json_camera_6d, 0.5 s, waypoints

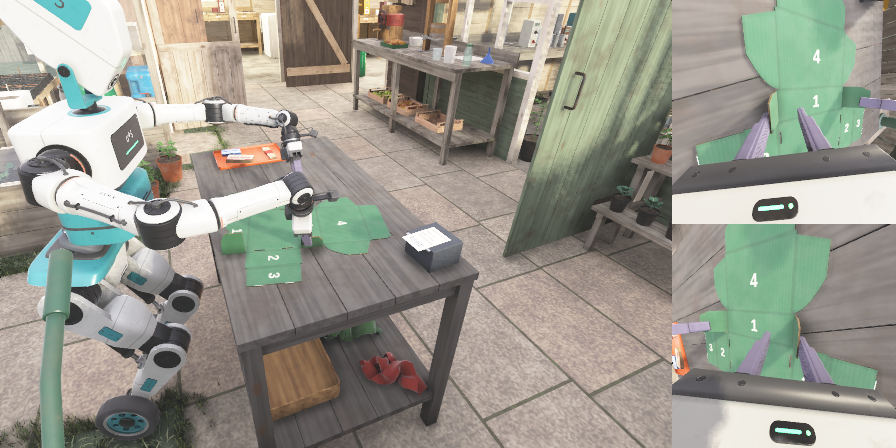R -83 27 1126, 3 43 90, 3 90 -43, 50. L -124 -113 1349, 19 98 4, 23 0 -97, 50. Base. Camera 689, 1 -84 -54
{"right": {"position": [-0.083, 0.027, 1.126], "rotation": [0.999, -0.039, -0.015, 0.029, 0.901, -0.433], "gripper": 0.050}, "left": {"position": [-0.124, -0.113, 1.349], "rotation": [0.956, -0.190, 0.222, 0.226, 0.000, -0.974], "gripper": 0.050}, "base": [0.000, 0.000, 0.000]}

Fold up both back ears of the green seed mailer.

{"right": {"position": [-0.097, 0.001, 1.201], "rotation": [0.996, -0.088, -0.008, 0.071, 0.844, -0.532], "gripper": 0.050}, "left": {"position": [-0.113, -0.056, 1.293], "rotation": [0.961, -0.211, 0.178, 0.206, 0.120, -0.971], "gripper": 0.050}, "base": [0.000, 0.000, 0.001]}
